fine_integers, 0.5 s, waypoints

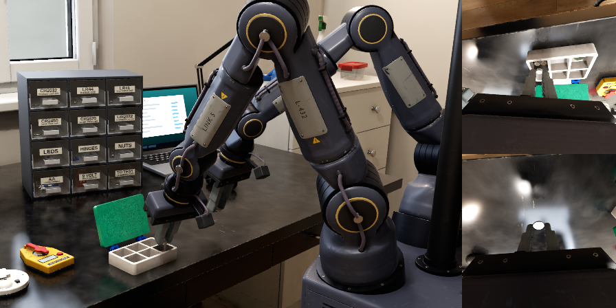R 453 117 64, 34 1 -94, -3 100 0, 19. L 418 309 49, 48 -13 -87, 26 97 0, 10. Camera -430 1077 516, 64 -73 -25, -74 -67 4
45286,11672,6434,-384,27923,110,1875,41790,30923,4913,3404,25990,-933,1047

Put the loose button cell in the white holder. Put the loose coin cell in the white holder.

45287,11639,6437,-380,27923,109,1318,41751,30918,4085,3420,25987,-946,2547
